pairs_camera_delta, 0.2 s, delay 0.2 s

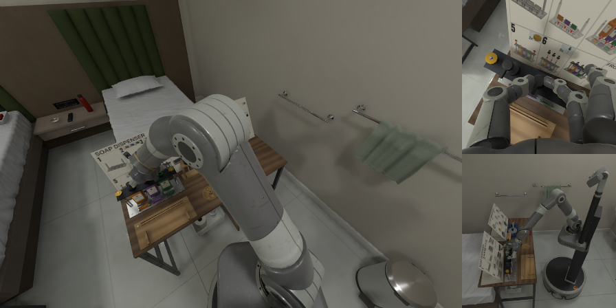R -421 109 780, -48 33 81, 52 -64 57, 14, tips 0 -20 175, 30 94 176, 0 18 177, -30 95 176. Base. Camera 823, 0 -68 -74

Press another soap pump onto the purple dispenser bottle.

position x=+0 y=+1 z=+1 rotation rx=+0.0 ry=-0.1 rz=+0.1 grip=+3 thumb thumb_x=+0 thumb_y=-3 thumb_z=+0 index index_x=+0 index_y=+0 index_z=+0 middle middle_x=+0 middle_y=+2 middle_z=+0 ring ring_x=+0 ring_y=+0 ring_z=+0 | base forward=+0 left=+0 turn_left=+0.0
